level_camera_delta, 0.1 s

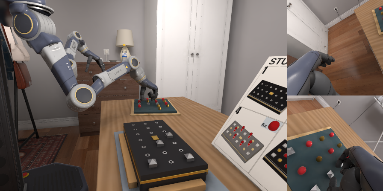R 30 215 855, 0 100 0, 90 0 44, 14, tips 17 27 107, 17 67 108, 7 43 74, -10 41 66, -21 39 60. L -335 54 1105, 1 100 -1, -85 0 -52, 96, tips 15 12 123, 21 -106 124, 4 -106 125, -13 -107 122, -28 -104 102. Base. Camera 248, 0 21 98, 100 0 0

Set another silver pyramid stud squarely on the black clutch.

R500507499500500500501t500500500i500500500m500500500r500500499l500500500 L500500500 B500500500
